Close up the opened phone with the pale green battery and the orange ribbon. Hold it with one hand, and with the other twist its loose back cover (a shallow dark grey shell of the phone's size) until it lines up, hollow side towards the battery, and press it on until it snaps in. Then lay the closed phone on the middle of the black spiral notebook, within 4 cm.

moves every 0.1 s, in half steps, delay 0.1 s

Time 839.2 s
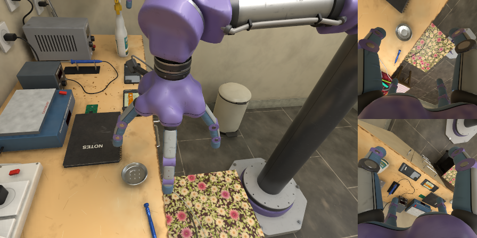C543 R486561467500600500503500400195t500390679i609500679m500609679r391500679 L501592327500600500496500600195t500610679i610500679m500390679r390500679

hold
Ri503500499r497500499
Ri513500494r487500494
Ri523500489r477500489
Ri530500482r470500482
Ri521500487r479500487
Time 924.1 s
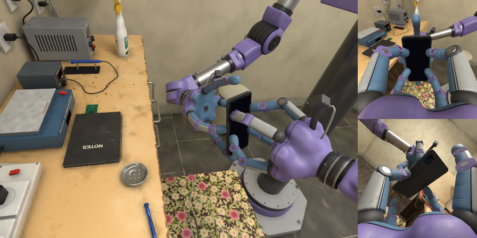C543 R543593346551472419416503446057t500463677i615500677m500539678r385500677 L547587339449529581549432555067t500544679i543501678m500457678r456501678

R519486468 L485508527i500499500
Lt500495498i494499498m500505499r505499499
Lt500491497i488500496m500511497r511499497
Lt500490497i486500496m500513497r513500497
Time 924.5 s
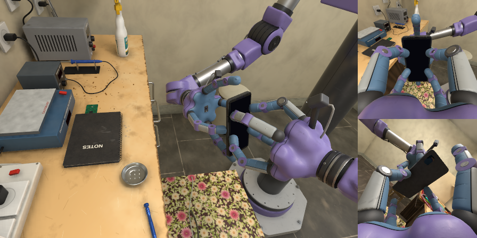C543 R543593346551472419416503446057t500463677i615500677m500540678r385500677 L547587339449530581549433556059t500540677i538500676m500461675r461500675

hold
Lt500497500i497500500r503500501
R515488476 L489506520t500502502i505500502m500494504r495500504
R512490481 L493504516t500505502i508500503m500490506r491500505
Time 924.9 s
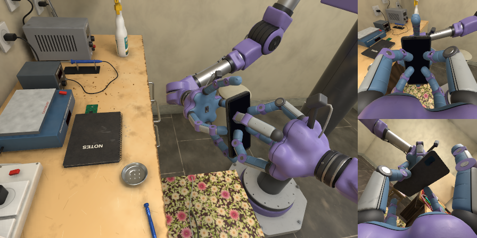C543 R543593345551472419416503446057t500464677i615500677m500540678r385500677 L547587339449529581549432555041t500534675i529500674m500474671r473500671

R507492487 L497502509t500506502i509500503m500488506r489500506
R503494494 L501498499t500506503i509500504m500487507r488500507
R500496500 L505498491t500505502i507500503m501487506r488500506
R497498503 L507500490r490500504
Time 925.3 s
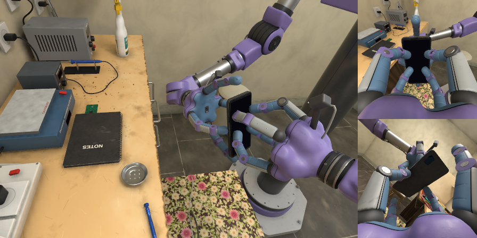C543 R543593345551472419416503446056t500462678i615500677m500538678r385500677 L548586338449528581549432555059t500541678i539500678m500462677r462500677

R496500504 L507500493t500502501i503500501m500495502
Lt500503501i504500501m500495501r495500501
hold
hold
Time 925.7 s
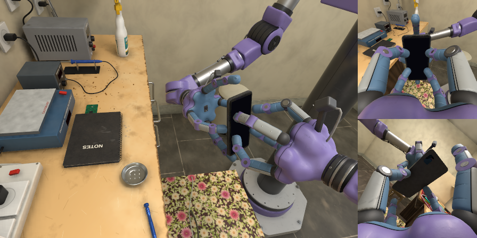C543 R542593346551472419416503446056t500462678i615500677m500538678r385500677 L548586337449528581549432554067t500544679i543500679m500457678r457500678

hold
R496502507 L501498496
R492504514 L505496489
R479504524504500501500 L512494481
R468502533511502505500 L518492473
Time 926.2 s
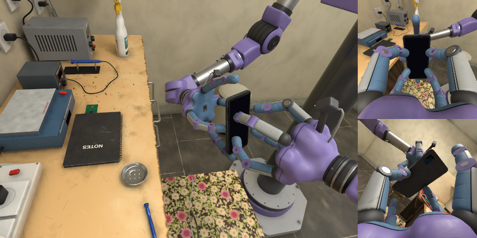C543 R541593348551472419416503446056t500462678i615500677m500538678r385500677 L549586336448528581549432554068t500544679i543500679m500456679r457500679

R453494541523504514500 L522488466
R444486544533506521500 L525486460
R434478542540506525500 L527484457
R430476538546508527500 L529484456
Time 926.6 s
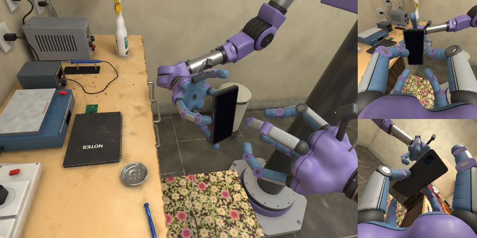C543 R531593356550494414414503449056t500462678i615500677m500538678r385500677 L554583328448528581549432555068t500544679i543500679m500456679r457500679

R426476531549508530500 L529486456
R427482527549508530500 L526486458
R424488524549510530500 L523488464
R424494521550510529500 L519490468
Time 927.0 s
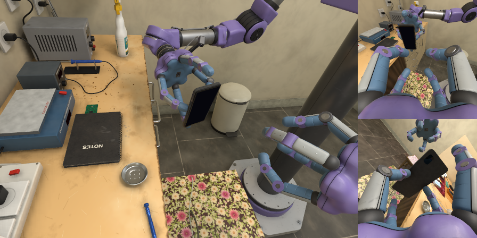C543 R515590363543534416411502455056t500462678i615500677m500538679r385500677 L560580319448528581549432555068t500544679i543500679m500456679r457500679

R424500516550510529500 L514492477
R424506510549508530500 L508494486
R425512506547508529500
R425518503546508527500 L501500499
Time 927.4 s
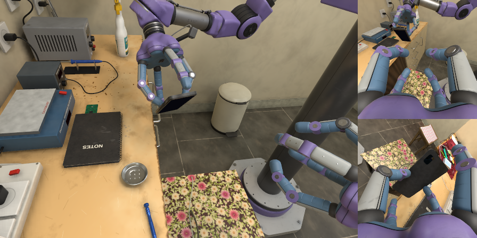C543 R496592367524573436408497462056t500462678i615500677m500538679r385500677 L562579315449528581549432555068t500544679i543500679m500456679r457500679

R424526499547508529500
R421530496549508530500
R422534492550510529500
R425538489547510529500
